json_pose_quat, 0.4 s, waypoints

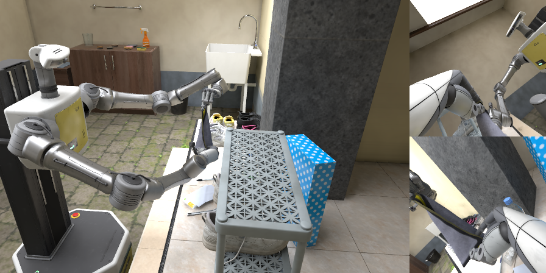R 669 190 272, -36 90 -26, 93 37 0, 17, tips 15 27 134, 16 74 136, 7 47 81, -10 44 72. L 655 256 452, -20 -74 -64, 16 62 -77, 0, tips 17 -41 135, 18 -54 135, 7 -48 68, -11 -46 60. Camera 750 -1083 972, -6 89 -45, 100 7 2
{"right": {"position": [0.669, 0.190, 0.272], "rotation": [0.504, -0.444, -0.658, -0.341], "gripper": 0.017, "thumb": [0.015, 0.027, 0.134], "index": [0.016, 0.074, 0.136], "middle": [0.007, 0.047, 0.081], "ring": [-0.010, 0.044, 0.072]}, "left": {"position": [0.655, 0.256, 0.452], "rotation": [0.058, -0.117, -0.898, 0.420], "gripper": 0.000, "thumb": [0.017, -0.041, 0.135], "index": [0.018, -0.054, 0.135], "middle": [0.007, -0.048, 0.068], "ring": [-0.011, -0.046, 0.060]}}

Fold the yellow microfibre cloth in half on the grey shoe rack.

{"right": {"thumb": [0.014, 0.027, 0.134], "ring": [-0.010, 0.044, 0.071]}, "left": {"thumb": [0.022, -0.076, 0.118], "index": [0.025, -0.022, 0.117], "ring": [-0.011, -0.046, 0.061]}}
